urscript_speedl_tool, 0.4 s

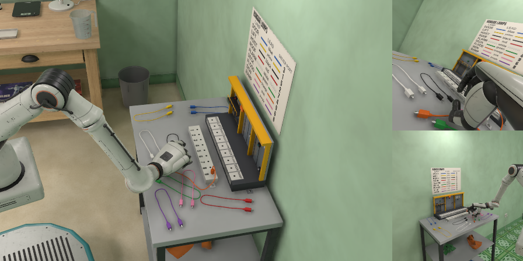R -27 1182 1183, 26 82 51, 54 -56 63, 10, tips 24 44 154, 25 90 157, 9 61 105, -14 57 94, -31 55 85. Base. Camera 2033, 3 65 76, 100 -4 0

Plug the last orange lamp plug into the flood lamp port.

speedl(in_tool([0.034, -0.038, -0.009, 0.39, 0.58, -0.06]), a=5)
rq_move(236)
set_thumb([0.000, 0.000, 0.000])
set_index([0.000, 0.000, 0.000])
set_middle([0.000, 0.000, 0.000])
set_ring([0.000, 0.000, 0.000])
set_little([0.000, 0.000, 0.000])
set_base([0.000, 0.000, 0.000])
